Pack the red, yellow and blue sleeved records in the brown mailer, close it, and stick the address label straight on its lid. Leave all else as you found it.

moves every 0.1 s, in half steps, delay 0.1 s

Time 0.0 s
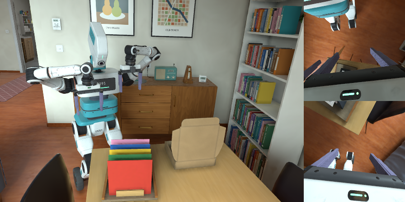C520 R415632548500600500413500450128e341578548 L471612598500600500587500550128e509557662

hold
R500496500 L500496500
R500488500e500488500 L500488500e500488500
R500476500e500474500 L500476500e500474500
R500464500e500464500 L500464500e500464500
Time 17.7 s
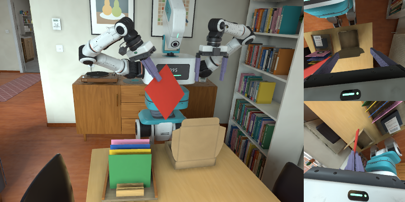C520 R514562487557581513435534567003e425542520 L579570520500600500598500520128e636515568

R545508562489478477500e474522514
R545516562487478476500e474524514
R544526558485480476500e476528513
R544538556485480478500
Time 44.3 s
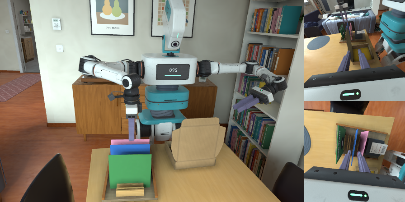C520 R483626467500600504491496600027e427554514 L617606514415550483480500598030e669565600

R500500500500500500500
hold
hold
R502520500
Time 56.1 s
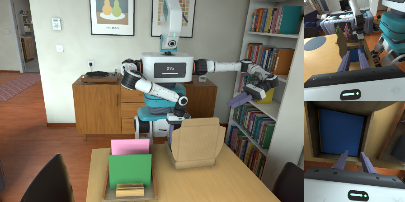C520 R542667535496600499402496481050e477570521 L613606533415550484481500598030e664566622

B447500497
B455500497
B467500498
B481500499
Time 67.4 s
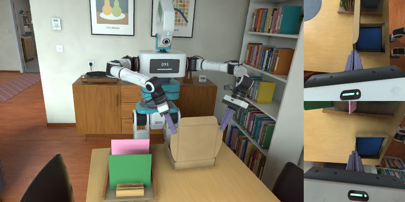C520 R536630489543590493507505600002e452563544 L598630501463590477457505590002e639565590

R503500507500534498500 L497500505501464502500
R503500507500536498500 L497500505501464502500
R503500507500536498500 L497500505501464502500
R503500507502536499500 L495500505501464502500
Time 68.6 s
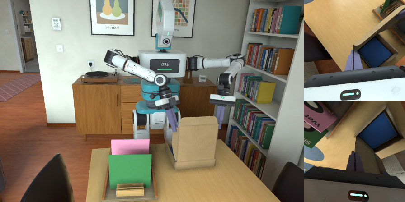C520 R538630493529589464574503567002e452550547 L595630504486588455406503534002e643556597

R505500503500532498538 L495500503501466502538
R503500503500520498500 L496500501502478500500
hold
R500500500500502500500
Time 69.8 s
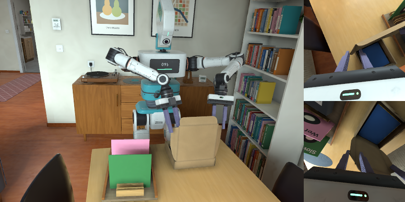C520 R537631493528588463587493549040e452548547 L595630505488588455401493512040e643555597

R489506512515510471496 L507506514505490532496
R487506511517510471500 L509506514505490532500
R482506506514508475460 L513508515503492530460
R466512498510506484500 L534510512501494521500
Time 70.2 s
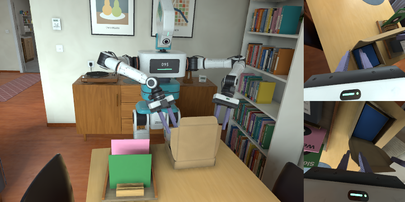C520 R533632495544585470586469540016e439554548 L598632508471585456405469505018e649561605

R455514491506502491500 L547512509500496510500
R465512492 L534510504
hold
R498500500 L502500500
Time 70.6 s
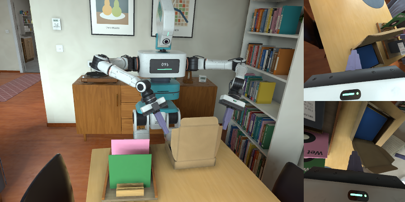C520 R527634494547583472585465539000e433558550 L604634509467583455406465503000e652564609

hold
hold
hold
R509500480500502500500 L502500474500502500500
R517498465500504500500 L501498453500504500500
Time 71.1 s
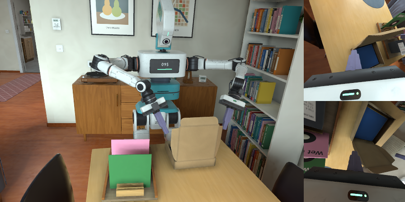C520 R528634492547583471585465538000e434558550 L605633507467583455406465503000e651564607

R518500476 L492500463
R518498494e520490494 L484502488
R518498512e515484497 L478498505
R520498521e506490499 L476498513500500500500e500488502
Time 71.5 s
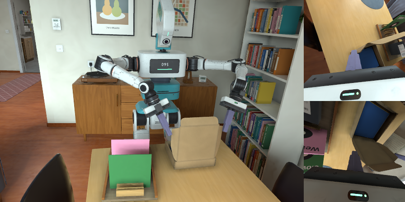C520 R531634490546584471586465537000e439557548 L602634503467584456406465504000e649564603

R524500528 L470500515e500486502
R528500531 L465502518
R527502535 L464504522
R525504535 L466504523
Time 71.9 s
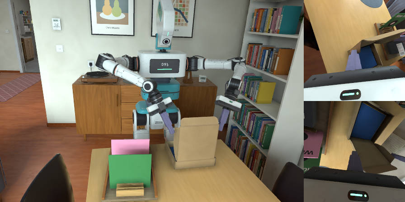C520 R535634495546584471586466537000e440556548 L597634506467584456406466504000e649562603

R517502523 L476504515
R510500511
L491500502
hold
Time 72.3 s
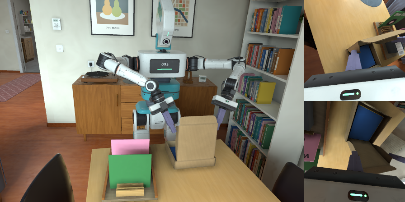C520 R537635499546584471586466537000e441554548 L594635509468584456406466504000e649561604

hold
R504506526 L488508524
R501514549 L483516547
R497526565 L481528561
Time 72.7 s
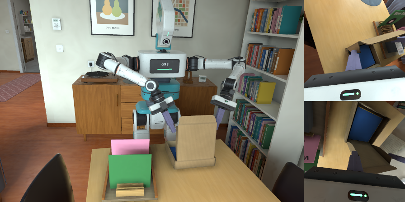C520 R537636504546584471586466537000e440554548 L592636514468584456406466504000e651562607

R496536569 L480538567
R494548568e487514501 L480550567
R493556564e492522498 L481558561
R495562556e497536495 L485564554
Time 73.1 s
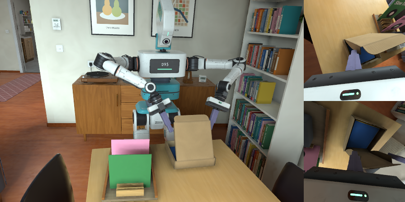C520 R535644516546584470586466537000e437555549 L590644526468583455406466504000e654564613

R494568550e495548495 L487568548
R497568540e495552495 L488568540
R498566533e499556496 L490566533
R500556525e501548496 L492558525
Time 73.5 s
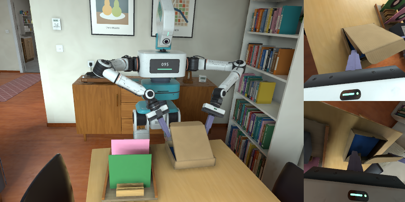C520 R533660526546584470586466537000e436567548 L588660536467584456406466504000e655570616

R502546519 L492546517
R504528511 L494530509
R501516506 L497518505
R487508501e491500504 L511508505
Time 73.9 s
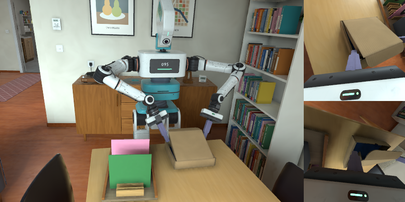C520 R533666528546584471586466537000e436573548 L588666538467584456406466504000e655573615

R474502498e477494509 L525502506
R468494495e471488512 L531494507
R470490495e468494513 L530490505e508502529
R482492496 L518492502
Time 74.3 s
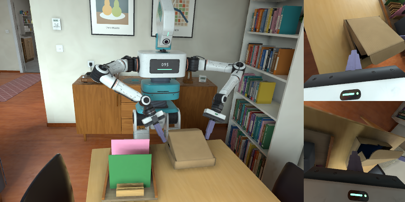C520 R527666527547584471586465537000e432572550 L593666539467584456406465505000e656573619

hold
hold
hold
hold
R497480505494492507500 L500480482499496494500
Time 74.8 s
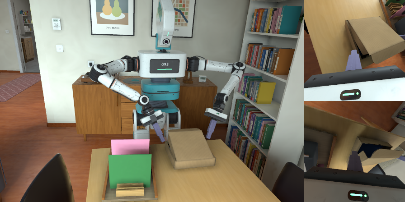C520 R526666527547584471586465537000e429572551 L594666540467584456406465505000e657573621

R493462511489484514510 L499458461501492488510
R495454513486480517507 L496446448500490484507
R497454514485478519509e524442495 L492448440500488482524
R501458515485476521500 L479466431500488482500e462474417
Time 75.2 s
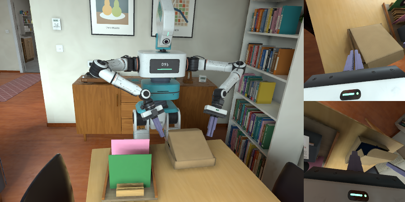C520 R525657529542585469584477550000e430565551 L594657531478586455403474499010e655570616

R505464514487476522510 L466486426500488484535
R507472512487478522500 L458500424500490484500
R510476511485478521503 L454510425500490484535
R516478510485476521500 L454518427499492487500
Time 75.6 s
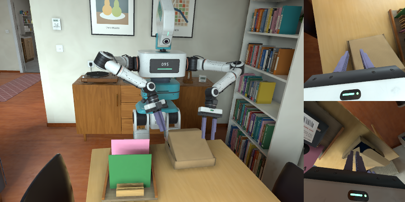C520 R526649533532588465574500568013e440551549 L585655512495589454401489489065e640567591

R518482510485478519503 L451524429498492489520
R522488511485478519500 L453530429500492490500e416516431
R524492512485478519500 L453530429500494490515
R524494510485478519500 L459528437498496491500
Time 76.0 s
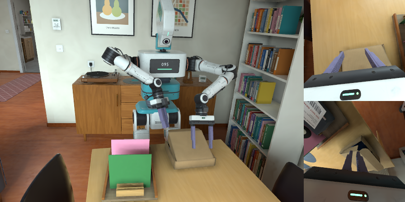C520 R530647535526588461561517577016e449547548 L575660498503589454401496484095e626570578

R526496510487478520505e567474504 L467524449497496493500
R530496511485478519500e571478504 L482514471499498496500
R530498513485478519503
R531502516485478519500
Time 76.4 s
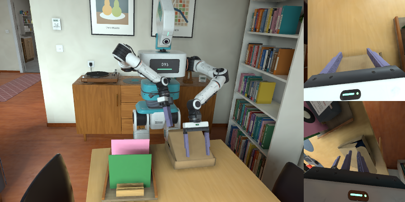C520 R537646538519587454541536584024e468541548 L569664490509589454402500482100e611575571

R531502516485478519500
R529502517485478519500 L500500500
R529502517485478519505
R530502520485478519500
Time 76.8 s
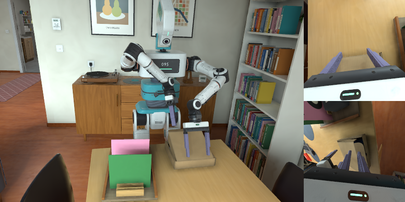C520 R543646541515584448523548584030e479541550 L569664490509588454402500482100e612575571

R529500523485478521503
R527498525485476521500e557504522
R525498526485478519500e544518513
R521498525488480518500e534526506
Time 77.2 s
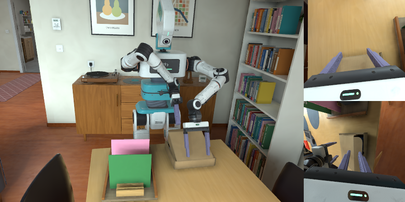C520 R550646547512579440497561579032e496542556 L569664490508588454402500482100e612575571

R517496523490482514500e526524504
R511496513494490509500e514516501
R503498503498498501503
hold
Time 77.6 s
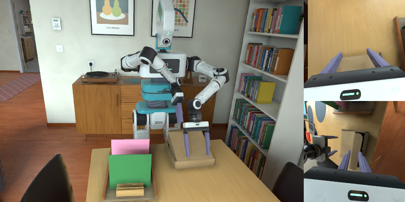C520 R552645550511577437486564575032e499546556 L569664490508588454402500482100e612575571

R498500500500500500500
hold
R500500500500500500503
hold
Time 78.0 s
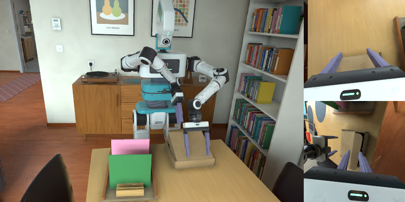C520 R552645550511577437486564575035e499546556 L569664490508588454402500482100e612575571

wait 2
R502512492e495522488 L502522490
R502524484e487542478 L502542484
R503526478e483548477 L501550486
R504520476e484542482 L500542492
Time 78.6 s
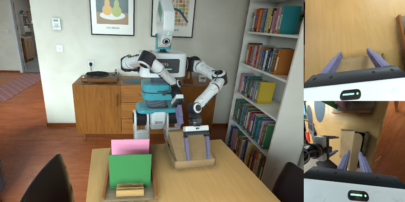C520 R553649547511577437486564576035e498550554 L570670488508589454402500482100e610578570

R503514480e485528486 L500526502
R502512484 L498512508
R503514486
R504518484
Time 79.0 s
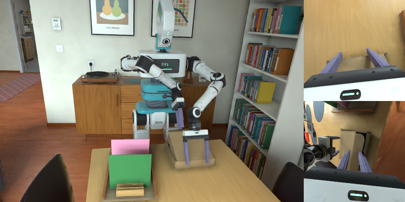C520 R553652543511577437486564576036e495557551 L569675488508588454402500482100e608582570

R502520482
R503522480
R503522480 L499502504
R503522480e495528495 L499502504
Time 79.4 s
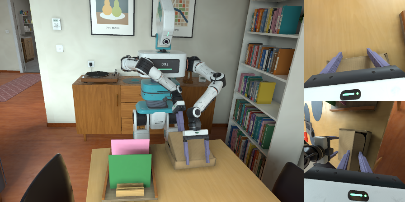C520 R554656541511577438486563576036e495560550 L570674488509588454402500482100e608582570

R503520478e490534491
R504520476e493530494
R504516476e497518497
R503516480e500512500
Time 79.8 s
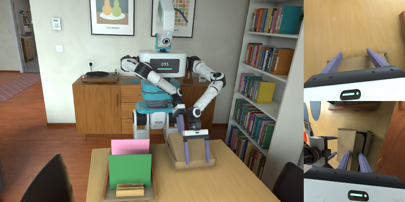C520 R554661538511577438486563576036e493566549 L570674487509588453402500482100e608582570

R502518484e504512501
R500522490e504518501
R499524494
R499526498498500500497
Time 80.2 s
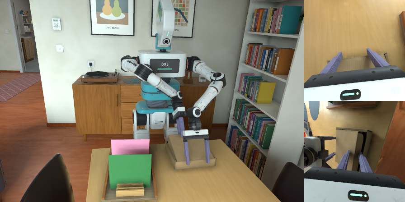C520 R555665537512577437486564576037e494570549 L570674487509588453402500482100e608582570

R494512515
R492502535
R495512532e505526503
R498528516e498546501
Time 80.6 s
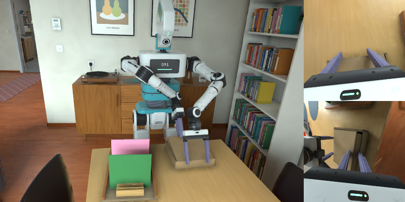C520 R554667541512576437486564575034e495571549 L570674488508588454402500482100e608582570

R499534506e496540501
R499530504
R500524502
R500520502
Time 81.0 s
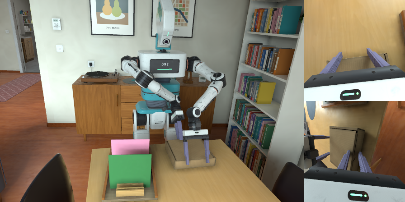C520 R553673543512576436486565575034e495579550 L570675488508588454402500482100e608582570

hold
hold
hold
R494480507504496501500 L504474507504500501483
